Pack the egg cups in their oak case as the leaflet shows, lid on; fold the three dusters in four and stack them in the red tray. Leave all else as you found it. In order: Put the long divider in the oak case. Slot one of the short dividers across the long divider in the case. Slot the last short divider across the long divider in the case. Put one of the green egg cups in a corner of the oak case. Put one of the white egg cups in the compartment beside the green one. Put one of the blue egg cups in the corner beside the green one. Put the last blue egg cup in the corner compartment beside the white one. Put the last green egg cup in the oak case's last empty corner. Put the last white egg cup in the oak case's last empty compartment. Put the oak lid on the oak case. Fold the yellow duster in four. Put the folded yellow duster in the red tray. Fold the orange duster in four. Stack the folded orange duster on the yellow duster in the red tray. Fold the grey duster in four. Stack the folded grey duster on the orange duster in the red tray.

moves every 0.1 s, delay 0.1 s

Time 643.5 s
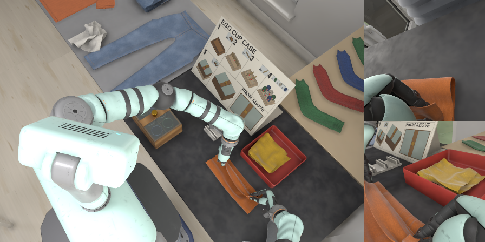C564 R573799314431569521542515590000t509535605i517540605m503544608e560730231 L544799353501598522515478596000t510462602i518457605m503453605e487716376

L499498500
R499492500e495501501 L499493500e497502497
R499484500e488499501 L499484500e491502493
R499477500500500499500e485495502 L498476501e490498490
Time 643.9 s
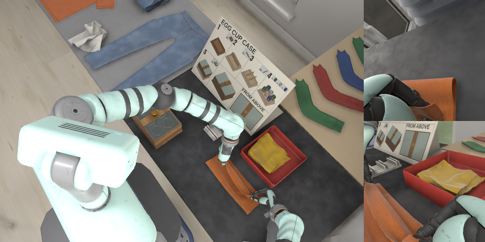C564 R573796314431569521542515590000t509535605i517540605m503544608e558729230 L545796353501598522515478596000t510462602i518457605m503453605e486717375

R498473500e486492503 L497473500e491494489
R498475499e488490504 L497475500e493492489
R499478500e490488506 L498479500e496490488
R499481500e490489507 L499482500e498489486
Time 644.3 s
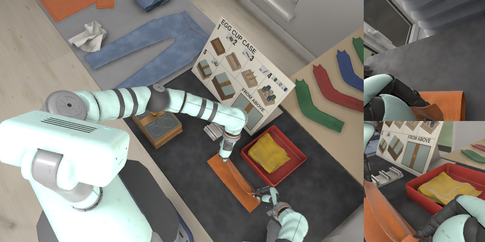C564 R573786314432570521542514590000t509535605i517540605m503544608e554726230 L544786353501598522515478596000t510462602i518457605m503453605e483714372

R499485500e489490509 L499485500e499489484
R499492500e490493511 Le500492484
R498497500e494498508
Re498502503
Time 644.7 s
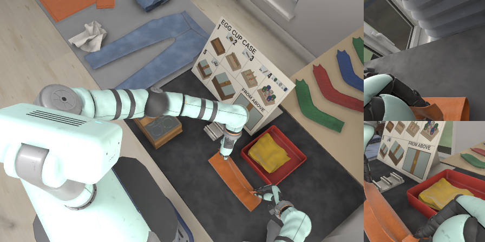C564 R573782314431570521541514590000t509535605i517540605m503544608e549722233 L544782353500598522515479597000t510462602i518457605m503453605e482710365

L499498501
hold
hold
R498493499 L497493500501500500500
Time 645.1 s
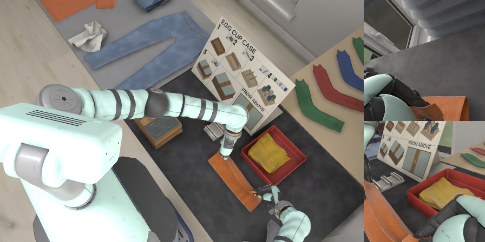C564 R573782314431570521542514590000t509535605i517540605m503544608e548723233 L544782353501598522515478596000t510462602i518457605m503453605e482710365

R497489499500501498500 L496489499503501500500
R496485499500501496500 L494486498504503500500
R495482499500501496500 L493483497505504500500
R494481498500502496500 L493482497506504500500
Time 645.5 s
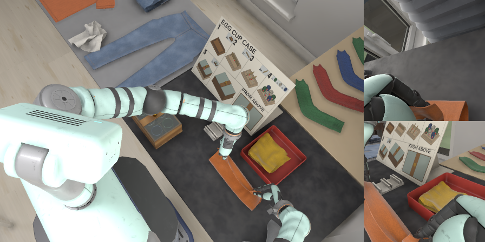C564 R572778313434572521543513589000t509535605i517540605m503544608e548722229 L543777353501596527518474595000t510462602i518457605m503453605e480710368

R493481498500502495500 L493482498505503500500
R493481499500501495500 L493482497505503501500
R493481498500501496500 L492483497505504501500e499498505
R494482498500501496500 L492483497505504501500
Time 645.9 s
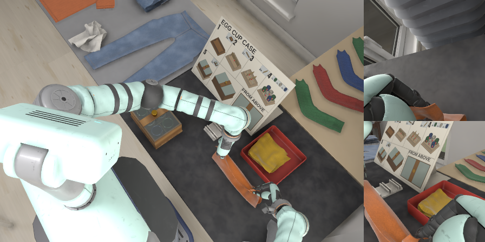C564 R570770313440577523546510588000t509535605i517540605m503544608e549720221 L541770352503594535523465591000t510462602i518457605m503453605e478709372

R493482498500501496500 L492483497505504500500
R492482497500502496500 L492483497506504500500
R492482497501502496500 L492483496505504501500
R493483497501501497500 L492483497503502501500
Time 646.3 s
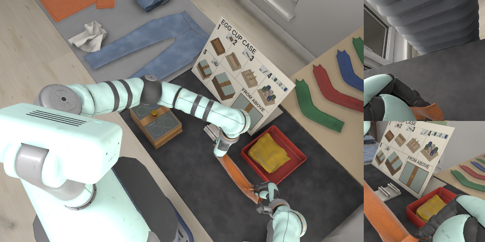C564 R567763312446581524549506587000t509535605i517540605m503544608e550717215 L538763350505590543529458586000t510462602i518457605m503453605e478707375

R493483496500500498500 L492483497502501500500
R492483496 L492484497
R492483497 L491484496
R492483496 L490484496
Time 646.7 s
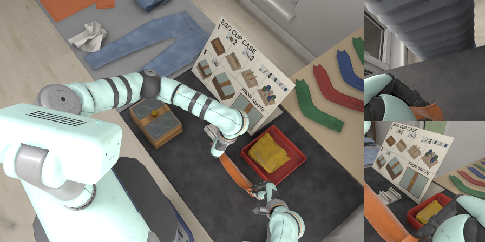C564 R565756310449582525550505587000t509535605i517540605m503544608e550714211 L535756348506589545530456584000t510462602i518457605m503453605e477704379

R491484496 L490484497
R490484495 L491484496
R491484495 L490484495
R491484495 L490485495
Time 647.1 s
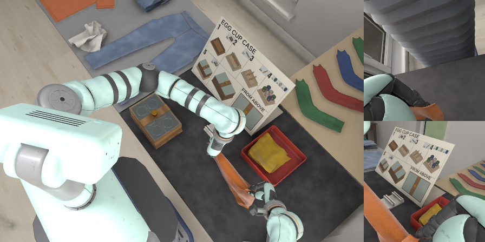C564 R561750308449582525550504587000t509535605i517540605m503544608e551710207 L531750346506589545530456584000t510462602i518457605m503453605e477701382

R490484494 L490485496
R489484494 L489485496
R489485495 L489485495
R491488496 L492488496
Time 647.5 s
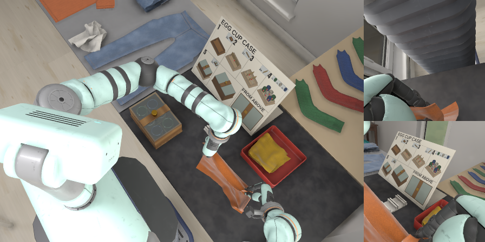C564 R557743305449582525550505587000t509535605i517540605m503544608e551707203 L527743344506589545530456584000t510462602i518457605m503453605e476697385

R494491497 L494492497
L496495499
hold
hold
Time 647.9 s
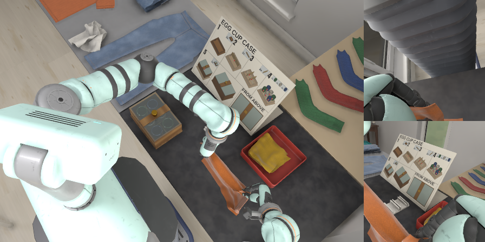C564 R555741304448582525549505587000t509535605i517540605m503544608e551705201 L526741343505589545530456584000t510462602i518457605m503453605e476695387

hold
R498498499
hold
hold
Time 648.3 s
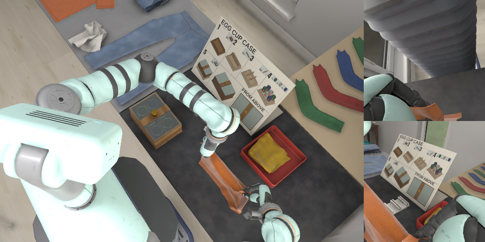C564 R555741304448582525549505587000t509535605i517540605m503544608e551705201 L526741343505589545530456584000t510462602i518457605m503453605e476695387

hold
hold
hold
hold
